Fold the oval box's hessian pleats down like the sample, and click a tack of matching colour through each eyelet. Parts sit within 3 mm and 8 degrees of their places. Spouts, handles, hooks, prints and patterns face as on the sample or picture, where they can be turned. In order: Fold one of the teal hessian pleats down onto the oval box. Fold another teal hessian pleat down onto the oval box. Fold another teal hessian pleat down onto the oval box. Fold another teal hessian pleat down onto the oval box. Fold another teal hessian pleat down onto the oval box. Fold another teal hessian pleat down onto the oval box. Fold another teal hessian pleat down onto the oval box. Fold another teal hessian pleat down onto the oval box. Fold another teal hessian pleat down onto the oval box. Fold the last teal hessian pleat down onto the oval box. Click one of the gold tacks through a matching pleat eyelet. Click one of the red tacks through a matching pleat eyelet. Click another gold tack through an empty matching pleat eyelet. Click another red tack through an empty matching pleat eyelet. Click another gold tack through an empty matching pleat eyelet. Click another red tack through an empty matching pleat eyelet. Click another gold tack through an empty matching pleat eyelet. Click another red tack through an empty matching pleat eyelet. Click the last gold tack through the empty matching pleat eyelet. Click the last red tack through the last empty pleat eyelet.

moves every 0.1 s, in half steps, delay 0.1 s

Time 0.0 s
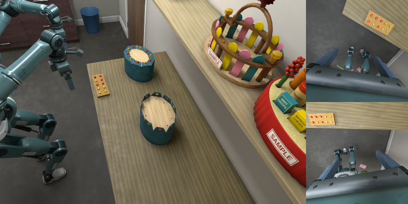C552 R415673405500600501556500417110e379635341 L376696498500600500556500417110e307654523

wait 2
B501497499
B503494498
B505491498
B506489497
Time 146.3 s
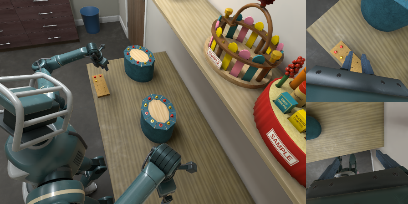C552 R518673294500600500534500406110e468635241 L434739499518594529584500446026e357705454

L453572543501488502500e482514485
L468564532503488501500
L478552521500486500500
L485540514500488500500
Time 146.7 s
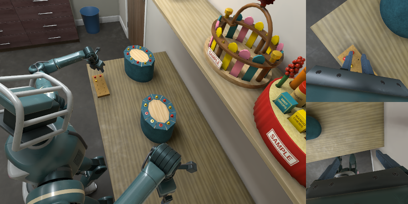C552 R518673294500600500534500406110e468635241 L424754509516594530588500453026e353707451

L494522506
L498506501500498500500
hold
hold
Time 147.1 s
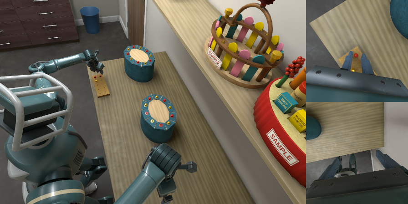C552 R518673294500600500534500406110e468635241 L422759511514594531591500458026e353707451

hold
L502518499
L501534497e499506498
L499534498
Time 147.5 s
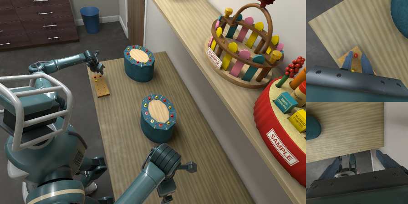C552 R518673294500600500534500406110e468635241 L422762510514594531591500459026e353707451

L498522501
L500512500
hold
L500500500
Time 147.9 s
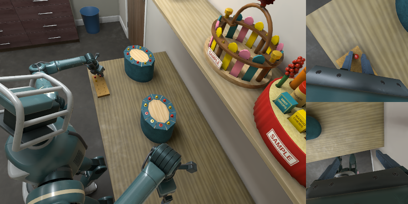C552 R518673294500600500534500406110e468635241 L422766510514594531591500459026e353707451

L500500500502500499474
hold
hold
hold
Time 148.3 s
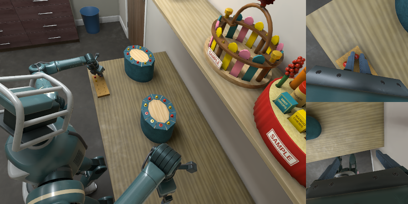C552 R518673294500600500534500406110e468635241 L422766510514594532591500459014e353708450

L500496500
L500476500
L502454499
L512436488498504501500e504500502
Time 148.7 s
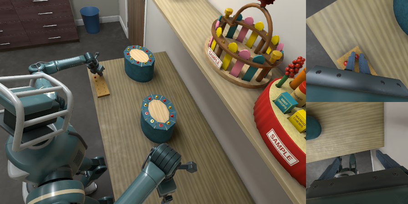C552 R518673294500600500534500406110e468635241 L422763510515594531591500459014e353707450

L524426474498510501500e504500502
L537418461500514500500e509496506
L547420450500514500500e517490513
L555426440500514500500
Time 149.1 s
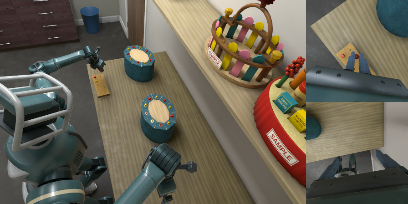C552 R518673294500600500534500406110e468635241 L428746504517594530588500452014e353707451

L561436435500514500500
L565446430498512501500
L567452426498512501500
L568460423499514498500
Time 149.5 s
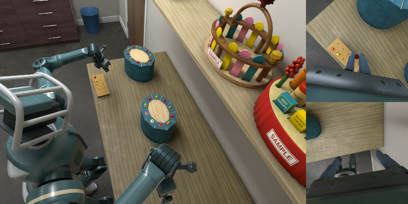C552 R518673294500600500534500406110e468635241 L441733489519594529583501444014e359702455

L569466420499514498500
L570470419500514500500
L573474420500514500500
L573480420497512499500
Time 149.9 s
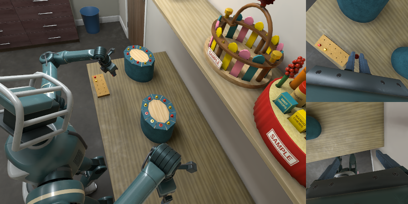C552 R518673294500600500534500406110e468635241 L456726472522594527576501435014e370695460

L572482418497514499500
L574484417499514498500e573448509
L574488417500514500500
L572488418500512500500
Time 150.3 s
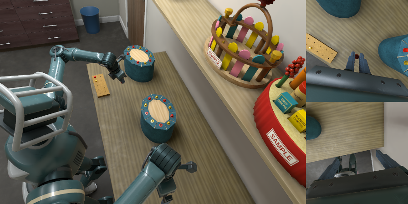C552 R518673294500600500534500406110e468635241 L471722455524594524570500428014e385685464

L573492416500514500500
L574494417499514498500
L574496417499514498500e590460478
L574498417499514498500
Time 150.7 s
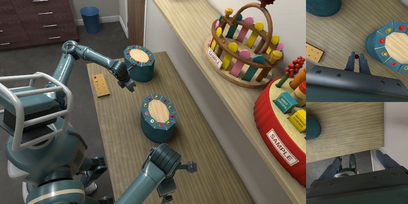C552 R518673294500600500534500406110e468635241 L487720437526594521562500422014e405675462

L573498416499514498500
L571500417500514500500
L574500417500514500500
L574500417499514498500e583482447
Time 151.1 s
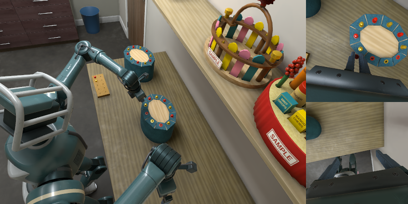C552 R518673294500600500534500406110e468635241 L503720418528594519554501416014e425669454

L574500417499512498500
L572498418501512497500
L569500418500514500500
L563502426500514500500
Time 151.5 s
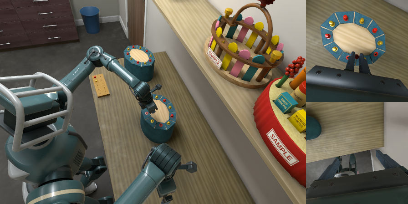C552 R518673294500600500534500406110e468635241 L518720400530594516546500411014e443666442

L552506440499514498500
L538514458501514497500
L522520475499512498500
L512514488500508500500
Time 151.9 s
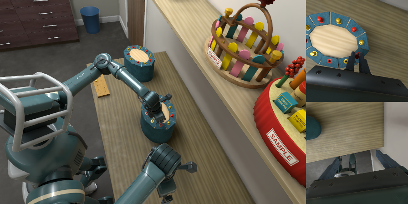C552 R518673294500600500534500406110e468635241 L528722389532594513536500407014e454668431

L503504498
hold
hold
hold
hold
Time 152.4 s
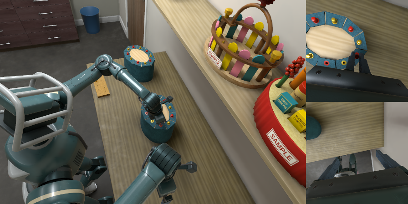C552 R518673294500600500534500406110e468635241 L529723388532594512534500406014e455669430

hold
L502508499
L501516497
L501522497
L502522499
L500522500
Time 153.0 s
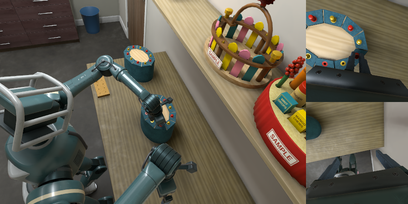C552 R518673294500600500534500406110e468635241 L529726388532594512534500406014e455670430

L500522500
L500514500
hold
hold
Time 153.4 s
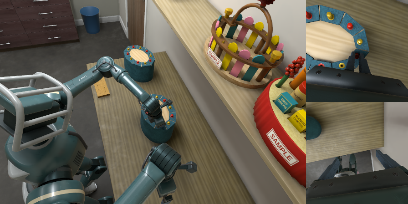C552 R518673294500600500534500406110e468635241 L529730388532594512534500406014e456672430

L500498500
L500496500
hold
L500494500500500500525
hold
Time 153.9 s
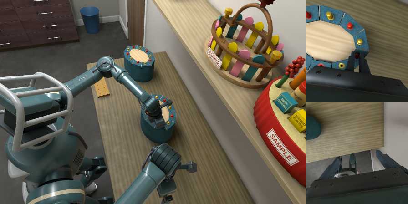C552 R518673294500600500534500406110e468635241 L530730388532594512534500406014e456672430

hold
hold
hold
hold
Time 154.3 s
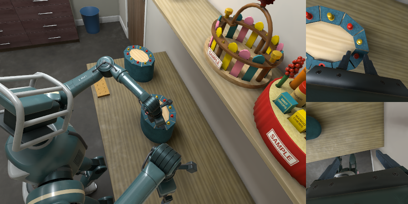C552 R518673294500600500534500406110e468635241 L529729388532594512534500406039e456672430

L500498500
L500476500
L500456500500500500482e493476497
L500466496e495480496
L499488491e500492496
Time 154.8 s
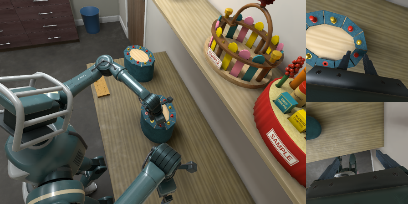C552 R518673294500600500534500406110e468635241 L529723388532594512534500406033e455669430

L499500491500500500500e501498497
Le499496498
L500500500
L500500500500500500480
